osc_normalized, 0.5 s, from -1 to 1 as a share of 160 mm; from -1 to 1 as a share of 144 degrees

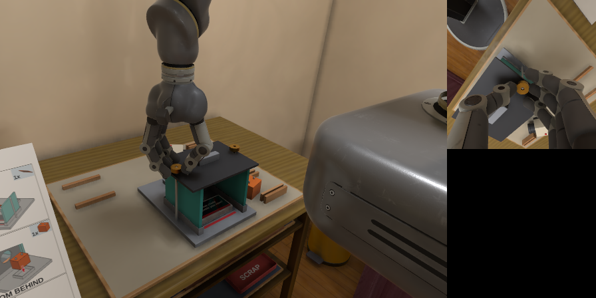R 514 77 177, 0 0 -100, 75 66 0, 20, tips 0 -20 175, 30 14 176, 0 23 179, -30 14 176. Base. Camera 19 363 504, 69 -57 -45, -61 -79 7

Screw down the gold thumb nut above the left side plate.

[-0.003, 0.008, 0.006, 0.001, 0.000, -0.423, 0.93, 0.000, 0.000, 0.000, 0.000, 0.006, 0.003, 0.000, 0.000, 0.000, 0.000, 0.006, 0.002, 0.000, 0.000, 0.000]
